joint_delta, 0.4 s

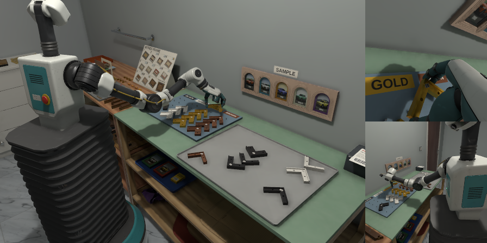R joints 50 20 57 -16 -78 53, 619 -503 61, 2 -2 -100, 45 -89 3, 69, tips 16 5 125, 24 89 125, 7 89 125, -10 43 56, -22 42 51. Torso joints 268. Base. Camera -749 -1043 754, 77 43 -47, 45 -89 -6

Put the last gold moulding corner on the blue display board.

R507432489419465579485t501537494i499480499m499481497r500499500l501499501 B500500500
